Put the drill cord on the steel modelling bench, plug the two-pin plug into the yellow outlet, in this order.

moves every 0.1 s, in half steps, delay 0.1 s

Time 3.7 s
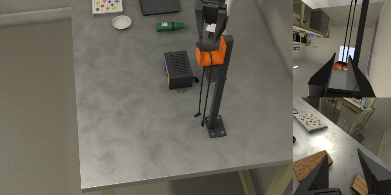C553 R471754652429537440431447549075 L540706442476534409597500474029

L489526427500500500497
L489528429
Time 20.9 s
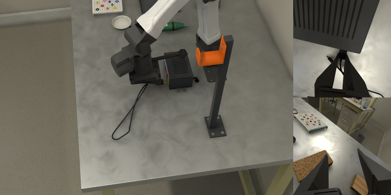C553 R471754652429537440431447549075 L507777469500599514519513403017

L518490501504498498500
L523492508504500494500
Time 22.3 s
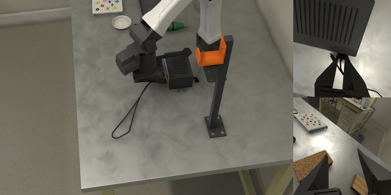C553 R471754652429537440431447549075 L510775468500599511519511402017

hold
hold
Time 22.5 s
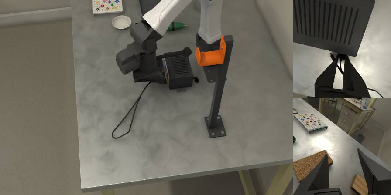C553 R471754652429537440431447549075 L510775468499599511519511402017

L609484552519500448500
L632472561523500436500
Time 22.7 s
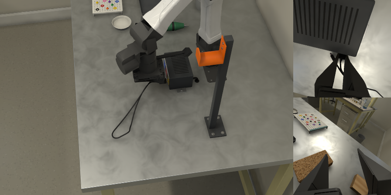C553 R471754652429537440431447549075 L510775468499599511519511402017

L660460569526500424500
L685448578532500412500
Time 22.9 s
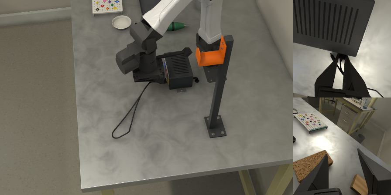C553 R471754652429537440431447549075 L511775468501600510520510402017

L705436589537504402500
L723424597541504391500
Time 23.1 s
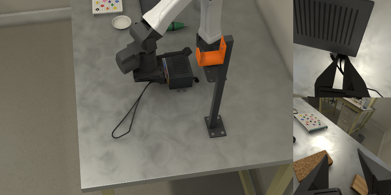C553 R471754652429537440431447549075 L512775468501600510520509402017

L721420597548502393500
L717420597553502395500
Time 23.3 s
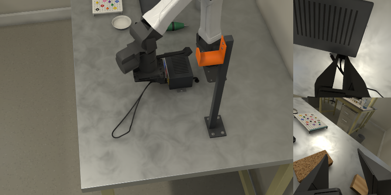C553 R471754652429537440431447549075 L512776468503600509520509402017

hold
L716420600
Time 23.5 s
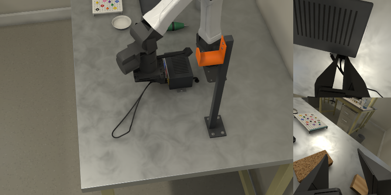C553 R471754652429537440431447549075 L512775468502599511520511403017

hold
hold
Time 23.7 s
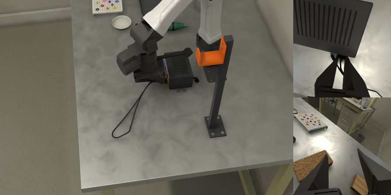C553 R471754652429537440431447549075 L512775468501599512520511403017

L500500500500500500500
hold
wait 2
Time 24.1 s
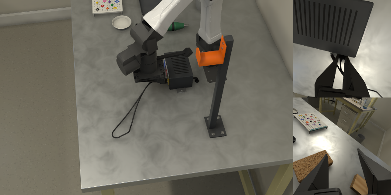C553 R471754652429537440431447549075 L510775468498599512519512403017

hold
L544496507504500479500
L574492516507500465500
L602488531509498450500
L626482540513500438500
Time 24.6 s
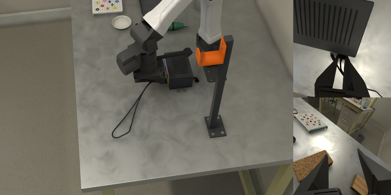C553 R471754652429537440431447549075 L511775468500599511520511403017

L632482544515500437500
hold
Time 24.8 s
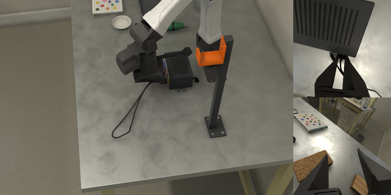C553 R471754652429537440431447549075 L511775468501599510521510403017

L630482545517502438500
hold
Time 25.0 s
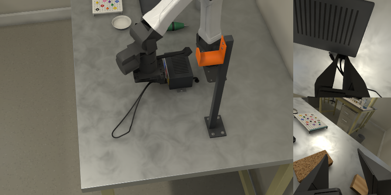C553 R471754652429537440431447549075 L511775468501599510521510403017

hold
hold
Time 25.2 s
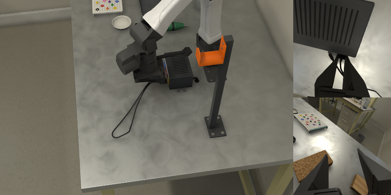C553 R471754652429537440431447549075 L511775468501599510521510403017

hold
hold
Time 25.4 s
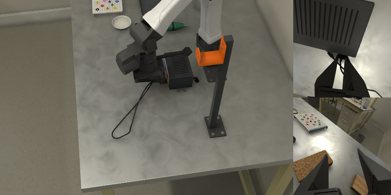C553 R471754652429537440431447549075 L511775468501599510521510403017

L652468555523502425500
L674456563529504414500
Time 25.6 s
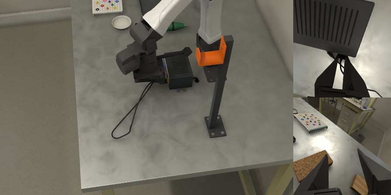C553 R471754652429537440431447549075 L511775468501599510521510403017

L697444571534504401500
L718430579538506390500
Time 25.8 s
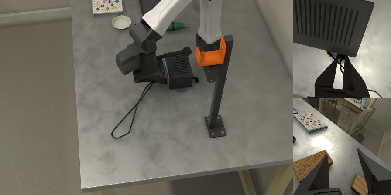C553 R471754652429537440431447549075 L512775468502599510522510403017

L741414592544508379500
L755400599548508371500
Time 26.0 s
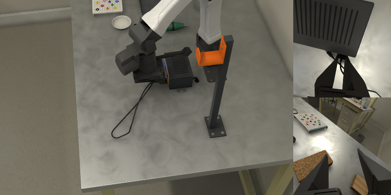C553 R471754652429537440431447549075 L513776468504599511522510403017

L755396601549508371500
L753396601
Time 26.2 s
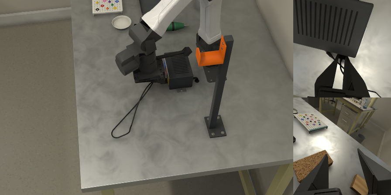C553 R471754652429537440431447549075 L514776468506599511523509403017

hold
hold
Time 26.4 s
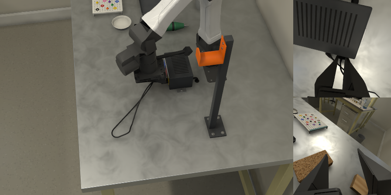C553 R471754652429537440431447549075 L514776468506599511522509403017

hold
hold
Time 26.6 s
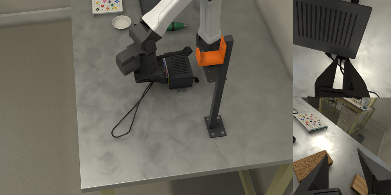C553 R471754652429537440431447549075 L514776468506599511522509403017

hold
hold
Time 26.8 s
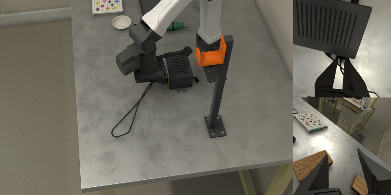C553 R471754652429537440431447549075 L514776468506599511522509403017

L721408587544508388500
L694420574539508401500
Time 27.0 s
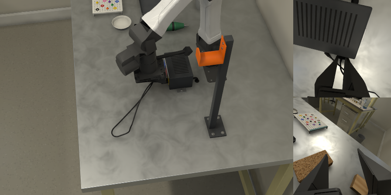C553 R471754652429537440431447549075 L514776468505599511522509403017

L670432563533506414500
L646446553528504427500
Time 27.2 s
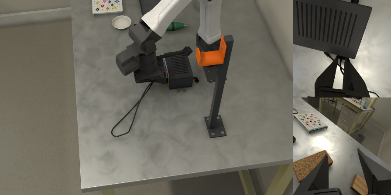C553 R471754652429537440431447549075 L513775468505599511522510403017

L621456540521504441500
L594466528515502454500
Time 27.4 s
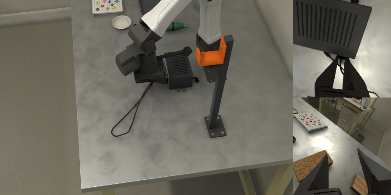C553 R471754652429537440431447549075 L512775468504599511521510403017

L567476515510500467500
L541486504504500483500
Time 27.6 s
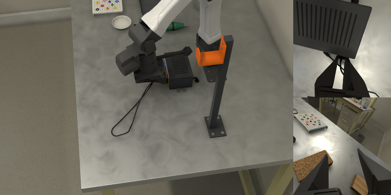C553 R471754652429537440431447549075 L512775468504599511521510403017

L514496492498498496500
L491506480494498507500
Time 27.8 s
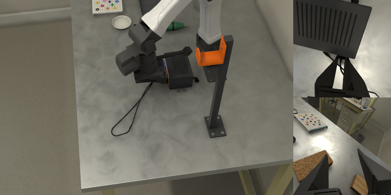C553 R471754652429537440431447549075 L512775468503599512521511403017

L488506477491498508500
L491506478
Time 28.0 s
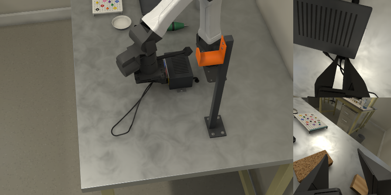C553 R471754652429537440431447549075 L511775468501599512522511403017

hold
hold
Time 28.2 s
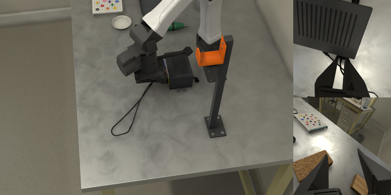C553 R471754652429537440431447549075 L511775468501599512522511403017

L506506489496502500500
L519504499500502494523
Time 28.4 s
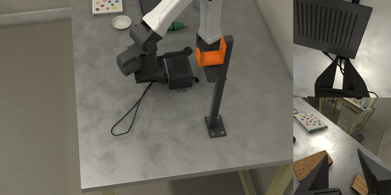C553 R471754652429537440431447549075 L511775468501599512522511403017

L520504500
L514504498500502494500
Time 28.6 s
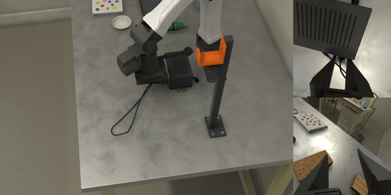C553 R471754652429537440431447549075 L513776469503599513521512403040

hold
L504498494
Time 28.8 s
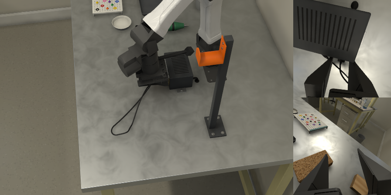C553 R471754652429537440431447549075 L513776469504599513521512403040

L497478493497500499500
L490454491497500499513
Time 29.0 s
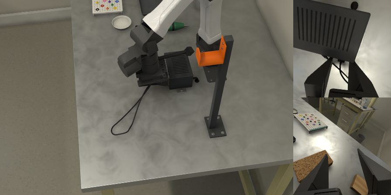C553 R471754652429537440431447549075 L513776469504599513521512403040

L474436489496500506500
L466428491494500511531
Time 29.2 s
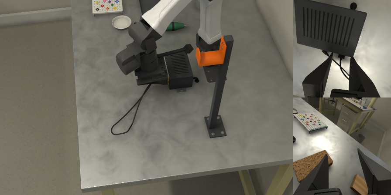C553 R471754652429537440431447549075 L511769468503599512521511403053

L457418490494500518500
L455414491496502521500
